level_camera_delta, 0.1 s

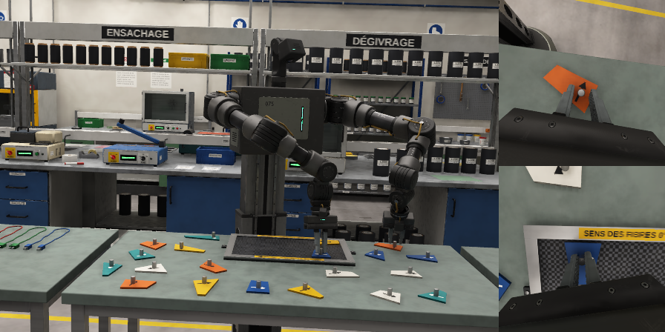R 272 545 1847, 4 98 -21, -98 0 -20, 12. L 583 547 2023, 6 91 40, 99 0 -16, 29. Base. Camera 581, 0 14 99, 100 -4 0

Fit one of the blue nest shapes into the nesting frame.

R499504496500500500516 L500509501500500500471 B500500500
